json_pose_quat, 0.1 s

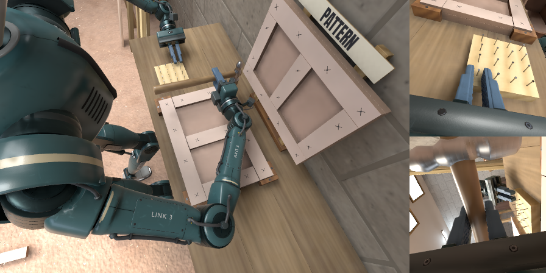R 474 80 128, 0 100 0, -3 0 -100, 23. L 392 280 36, 0 -90 -44, -100 0 0, 13. Base. Camera 250 -357 646, 19 39 -90, 94 -34 5
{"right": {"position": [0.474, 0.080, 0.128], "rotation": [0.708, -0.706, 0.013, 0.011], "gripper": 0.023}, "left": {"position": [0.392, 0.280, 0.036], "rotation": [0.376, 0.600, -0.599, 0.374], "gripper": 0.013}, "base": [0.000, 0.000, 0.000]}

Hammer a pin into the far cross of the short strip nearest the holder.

{"right": {"position": [0.474, 0.080, 0.129], "rotation": [0.708, -0.706, 0.011, 0.010], "gripper": 0.000}, "left": {"gripper": 0.000}}
